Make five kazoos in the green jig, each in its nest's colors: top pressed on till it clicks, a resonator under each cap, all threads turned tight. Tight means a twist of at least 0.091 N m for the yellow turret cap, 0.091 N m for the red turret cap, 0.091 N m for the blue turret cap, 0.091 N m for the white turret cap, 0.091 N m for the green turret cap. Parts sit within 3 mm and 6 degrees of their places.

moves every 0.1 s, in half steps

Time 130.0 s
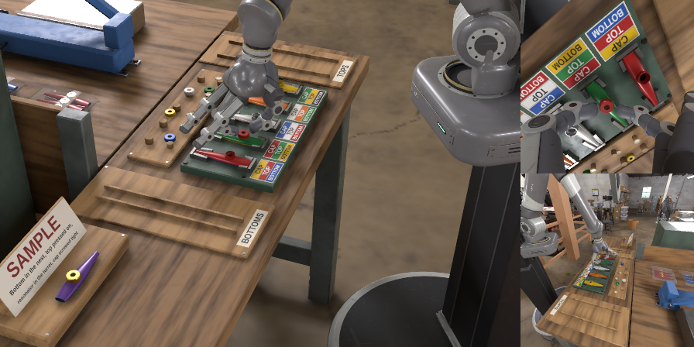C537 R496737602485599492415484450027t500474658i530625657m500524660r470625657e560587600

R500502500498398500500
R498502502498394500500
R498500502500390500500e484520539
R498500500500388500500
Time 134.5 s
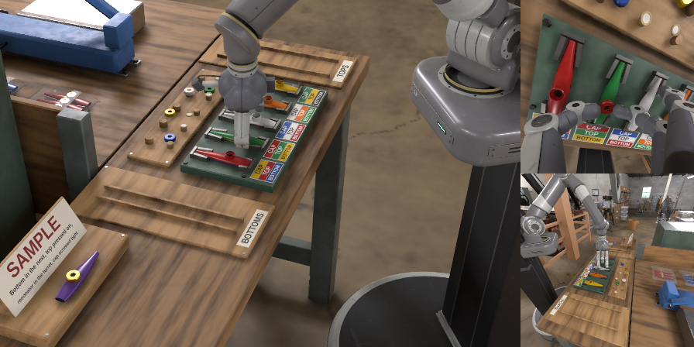C537 R496738602500599516503484599018t500478658i530595676m500519660r470595676e552603547

R500504500502616500500
R500504500500616500500
R500504500500616500500
R500504502500616500500
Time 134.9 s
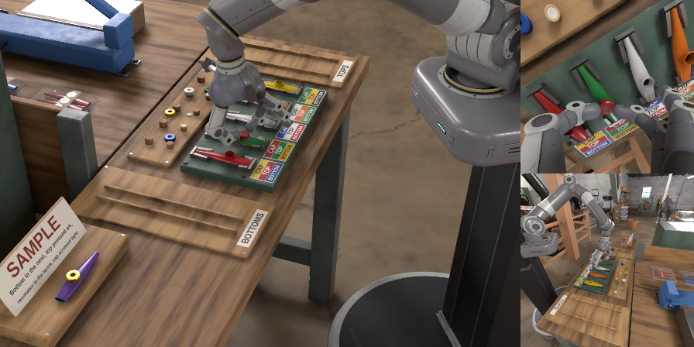C537 R496738602513599510578484560018t500478657i530595676m500519660r470595676e546616538

R500504502500618500500
R502504502500618500500
R502504502500616500500
R502504500500616500500
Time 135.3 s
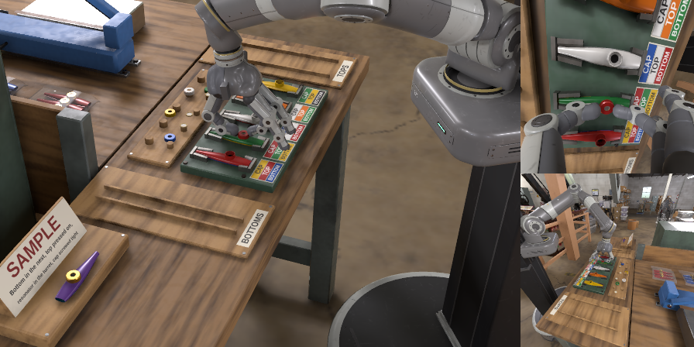C537 R496738602516599496596484476018t500478657i530595676m500519660r470595676e540627536

R502504500500606500500
R502504500500574500500
R500504500498540500500
R500504500498518498500
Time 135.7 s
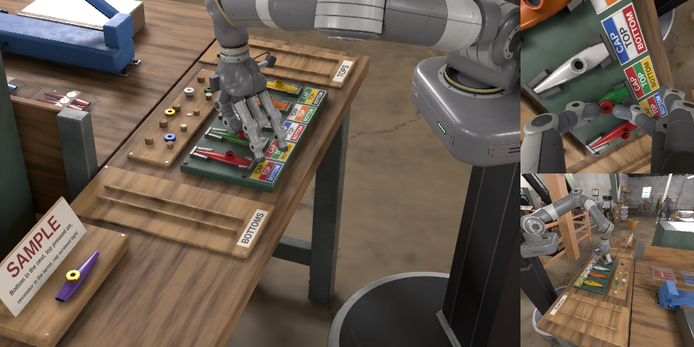C537 R496739602509599487559484421018t500477658i530595676m500519660r470595676e538633534

hold
hold
R502504500500506500500
R502504500500512500500
